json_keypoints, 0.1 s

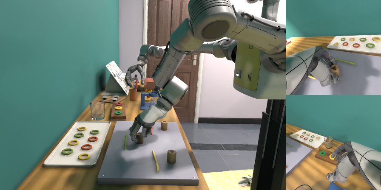R 622 -287 173, -19 46 -87, 98 13 -14, 53, tips 13 16 134, 26 85 135, 7 85 135, -11 43 71. L 603 178 52, 21 -24 -95, -75 -66 0, 38, tips 14 -23 134, 26 -78 136, 7 -78 135, -11 -44 71. Camera 618 952 417, -3 -97 -25, -100 2 2
{"right": {"points": [644.6, -342.3, 277.0, 586.3, -292.1, 177.9, 658.0, -282.4, 167.6], "thumb": [12.9, 16.1, 134.0], "index": [25.8, 85.3, 135.3], "middle": [7.2, 85.4, 135.3], "ring": [-10.7, 43.5, 71.1]}, "left": {"points": [578.0, 206.4, 165.9, 581.6, 158.7, 52.0, 625.3, 197.2, 52.2], "thumb": [14.1, -23.5, 133.8], "index": [26.0, -77.6, 135.7], "middle": [6.9, -78.2, 135.3], "ring": [-11.0, -43.7, 70.8]}}

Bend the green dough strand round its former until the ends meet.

{"right": {"points": [644.5, -342.0, 277.1, 586.2, -291.9, 177.9, 658.1, -282.2, 167.6], "thumb": [13.1, 16.3, 134.0], "index": [25.5, 85.4, 135.3], "ring": [-11.0, 43.3, 71.3]}, "left": {"points": [578.2, 207.0, 183.4, 577.4, 155.5, 69.5, 629.9, 201.6, 69.7], "thumb": [13.1, -16.5, 133.8], "index": [26.0, -84.6, 135.7], "middle": [6.9, -85.2, 135.3], "ring": [-11.0, -44.2, 70.1]}}
